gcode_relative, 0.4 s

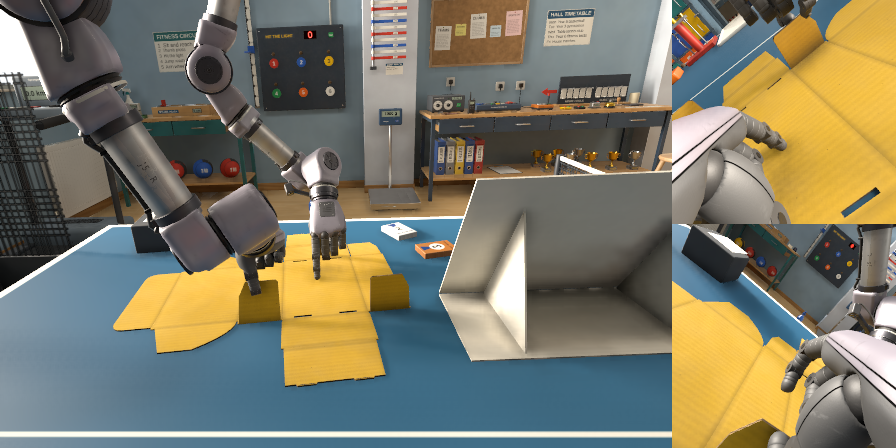R -47 -79 66, 3 23 -97, 13 96 23, 21, tips 16 23 107, 23 75 110, 5 43 74, -11 40 66, -27 37 59. L 98 64 12, 0 -1 -100, 17 98 -1, 72, tips 15 12 123, 26 -106 124, 5 -43 75, -11 -40 66, -27 -38 60. Base. Camera -50 -731 401, 21 91 -35, 97 -24 -4

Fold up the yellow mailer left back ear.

T1 G91 G1 X4.7 Y35.9 Z-26.0 A-1.8 B0.3 C0.0 S24.8
T1 M100 (thumb) -0.4 -3.3 1.5
T2 G91 G1 X0.0 Y0.0 Z0.0 A0.0 B0.0 C0.0 S56.9
T2 M100 (thumb) -0.1 1.3 -0.5
